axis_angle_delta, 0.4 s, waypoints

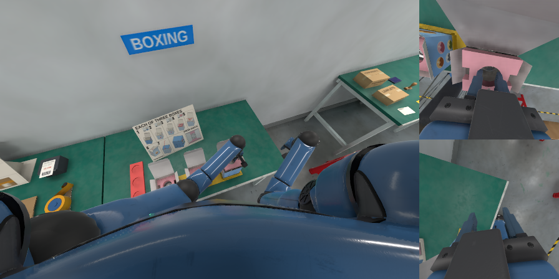R 384 -503 257, 18 -17 -97, -77 -64 -3, 60. L 399 -179 185, 0 0 -100, 21 -98 0, 30. Base. Camera 97 -9 991, 50 -6 -87, -12 -99 0

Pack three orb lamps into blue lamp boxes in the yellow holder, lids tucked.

right position: 0.0 0.0 0.0
left position: -0.3 0.0 -3.0; gripper: 3.5
base: 0.0 0.0 0.0
